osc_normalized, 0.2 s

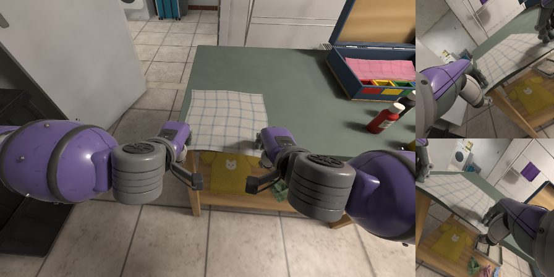R 450 -110 9, 26 1 -96, 96 5 26, 30, tips 15 26 124, 21 70 125, 4 71 126, -13 71 122. L 448 91 9, 26 -1 -96, -96 5 -26, 30, tips 15 -23 124, 22 -68 125, 4 -69 125, -13 -71 122. Base. Head 5 52. Camera 189 7 395, 61 5 -79, 9 -100 0

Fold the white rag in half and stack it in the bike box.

[0.000, 0.002, -0.017, 0.021, -0.188, 0.003, 0.35, 0.000, 0.000, 0.000, 0.000, -0.011, 0.006, 0.000, 0.000, 0.000, 0.000, 0.000, 0.000, -0.001, -0.001, -0.015, -0.009, -0.190, -0.001, 0.35, 0.000, 0.000, 0.000, -0.007, -0.008, 0.001, 0.000, 0.000, 0.000, 0.000, 0.000, 0.000, 0.000, 0.000, 0.000, 0.000, 0.000]
